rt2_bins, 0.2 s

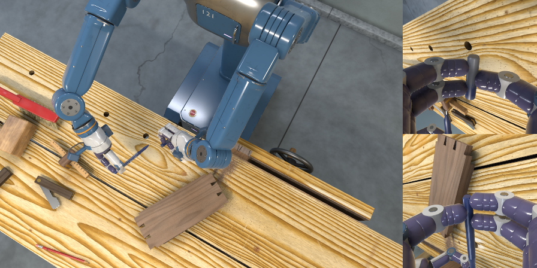R 726 -18 137, 31 62 -72, -6 -74 -67, 2, tips 0 -11 129, 12 8 131, -12 8 131. L 579 41 86, -2 -67 -74, 37 68 -63, 5, tips 0 13 129, 12 -9 130, -12 -9 130. Camera 744 257 1040, -24 -13 -96, -49 87 0

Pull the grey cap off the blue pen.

0 128 128 128 128 128 128 255 128 128 128 128 128 128 128 128 128 132 137 117 146 113 115 255 128 128 128 128 128 128 128 128 128
